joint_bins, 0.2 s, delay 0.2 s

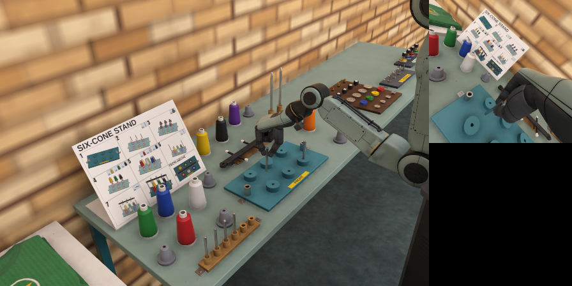R joints -23 -11 125 12 -74 -15, 441 223 971, 6 6 -100, 76 64 9, 0, tips 19 43 148, 22 65 150, 8 54 76, -14 52 68. Torso joints 774. Base. Camera -505 753 1667, 80 -29 -52, -38 -92 -7

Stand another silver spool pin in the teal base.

152 140 116 143 121 107 0 128 128 128 128 128 128 128 128 128 128 128 128 128 128 128 128
